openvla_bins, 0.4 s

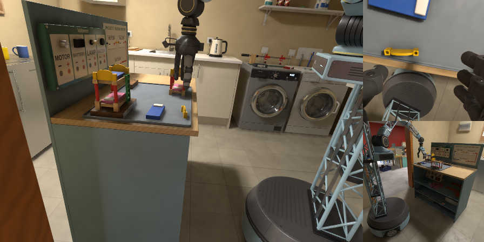R 14 -179 847, -8 90 43, -11 -43 89, 108, tips 0 -67 176, 30 64 178, 0 64 178, -30 64 178. Base. Camera 1139, 8 -91 -40

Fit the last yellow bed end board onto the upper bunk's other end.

130 178 112 127 125 127 227 128 121 128 128 135 128 128 135 128 128 136 128 128 128 128
